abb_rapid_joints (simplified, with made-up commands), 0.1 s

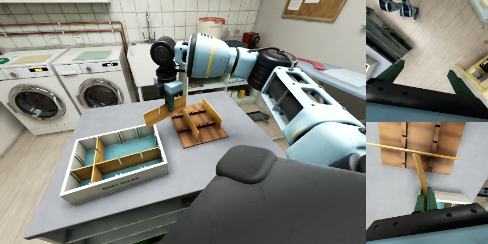R joints 128 56 -91 93 95 -97 -47, 536 -353 147, -1 -2 -100, -99 10 1, 3. L joints 28 116 26 118 124 -97 37, 356 384 291, 0 0 -100, 0 100 0, 110. Torso joints 377. Base. Head -46 41. Camera 184 -61 467, 52 -55 -65, -72 -69 0
T_ROB_R: MoveAbsJ [128.2,56.1,-91.1,93.4,94.8,-97.2,-46.6], v10, fine, tool0;
T_ROB_R: g_MoveTo 2.9;
T_ROB_L: MoveAbsJ [28.0,115.6,26.3,118.3,124.4,-97.5,36.9], v10, fine, tool0;
T_ROB_L: g_MoveTo 110.0;
Set_torso [376.9];
Set_base [0.0,0.0,0.0];
Set_head [-46.1,40.9];

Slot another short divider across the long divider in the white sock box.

T_ROB_R: MoveAbsJ [127.8,53.9,-90.6,93.9,95.2,-97.2,-34.4], v150, fine, tool0;
T_ROB_R: g_MoveTo 0.0;
